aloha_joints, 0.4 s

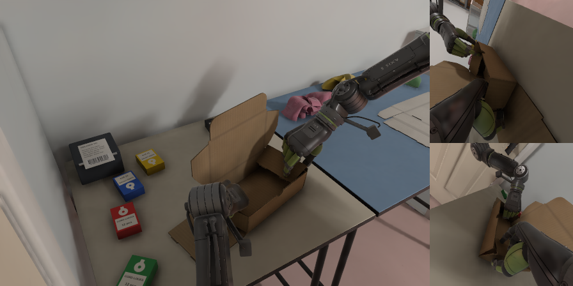R joints 117 15 -146 89 21 25 70, 511 -12 55, 17 14 -98, 1 99 14, 22, tips 16 22 124, 15 74 125, 7 44 69, -10 41 61, -21 40 56. L joints 31 38 -25 101 64 -69 -63, 530 199 1, 48 8 -87, -14 99 2, 0, tips 10 -33 109, 20 -45 105, 6 -46 63, -10 -43 53, -22 -42 50. Torso joints 286. Base. Camera 70 495 616, 69 -42 -59, -54 -84 -3
[0.542, 0.668, -0.441, 1.765, 1.111, -1.204, -1.102, 0.00, 0.010, -0.033, 0.109, 0.020, -0.045, 0.105, 0.006, -0.046, 0.063, -0.010, -0.043, 0.053, -0.022, -0.042, 0.050, 2.041, 0.263, -2.557, 1.545, 0.367, 0.436, 1.218, 0.23, 0.016, 0.022, 0.124, 0.015, 0.074, 0.125, 0.007, 0.044, 0.069, -0.010, 0.041, 0.061, -0.021, 0.040, 0.056, 0.286, 0.000, 0.000, 0.000]

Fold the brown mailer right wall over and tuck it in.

[0.531, 0.659, -0.447, 1.720, 1.136, -1.202, -1.125, 0.00, 0.020, -0.055, 0.094, 0.023, -0.034, 0.096, 0.006, -0.045, 0.063, -0.010, -0.043, 0.055, -0.021, -0.041, 0.051, 1.992, 0.202, -2.552, 1.382, 0.224, 0.622, 1.426, 0.08, 0.015, 0.028, 0.123, 0.016, 0.069, 0.124, 0.006, 0.044, 0.070, -0.010, 0.040, 0.062, -0.021, 0.040, 0.057, 0.284, 0.000, 0.000, 0.000]
